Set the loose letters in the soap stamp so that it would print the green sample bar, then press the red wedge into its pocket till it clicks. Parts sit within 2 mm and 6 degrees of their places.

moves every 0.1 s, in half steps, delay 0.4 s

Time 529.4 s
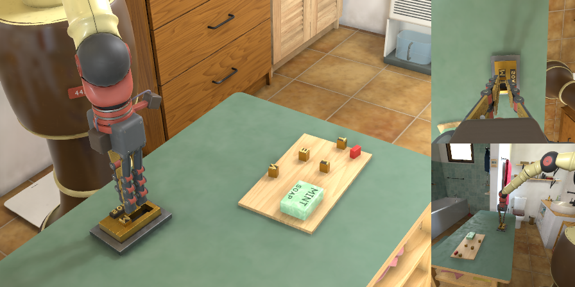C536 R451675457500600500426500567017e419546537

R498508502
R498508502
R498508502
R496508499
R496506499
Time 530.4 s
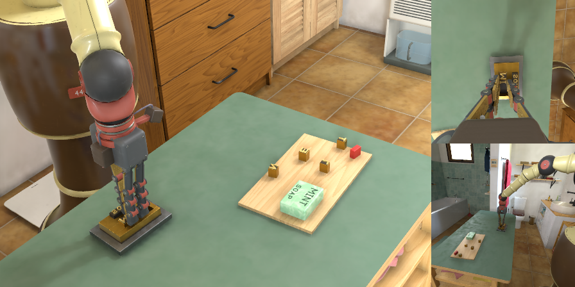C536 R451682456500600500426499567017e420551535

R496500501500502500503
hold
R496500501500500500500
hold
R498498502
hold
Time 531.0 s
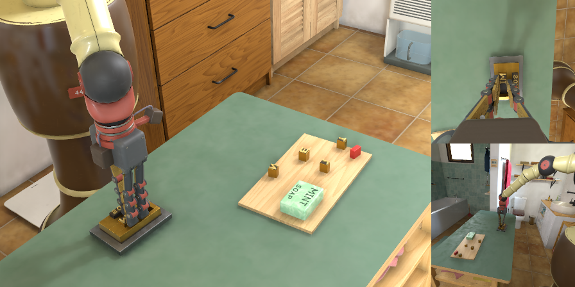C536 R450682456500600500426500567017e420551535

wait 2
R498484502
R500470502500500500507
R511456506496498497500
R526452515491496494500
R550456528478494490500
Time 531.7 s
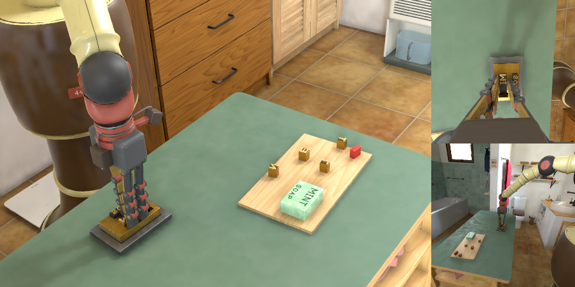C536 R450682456500600500426500567020e420550535

R571460536466490486500
R586470542459488480500
R592480544459488478500
R600490551471486480500
R612494555484484487500
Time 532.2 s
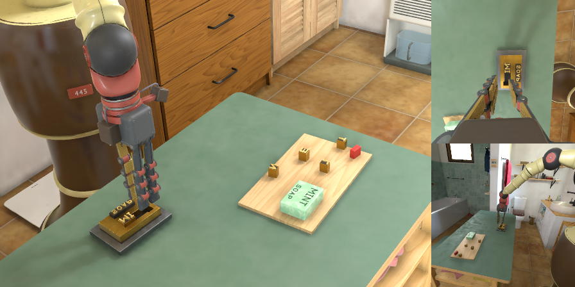C536 R460673460506599486424514563027e421540546

R619496559493482493500
R621498561500482498500
R607502559515484507500
R590504551527486517500
R577516545534488525500
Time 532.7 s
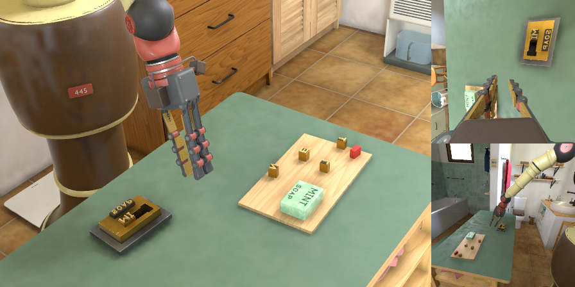C536 R486670473522592467420536548027e428535559

R570524539534488527500
R560526536528490524500
R551522532521492518500
R536516525514494511500
R521510516509496506500
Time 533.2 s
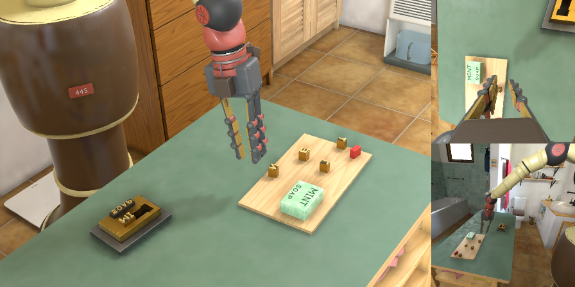C536 R508673484512598485412518544027e441540558

R509504508
hold
hold
hold
R498506502
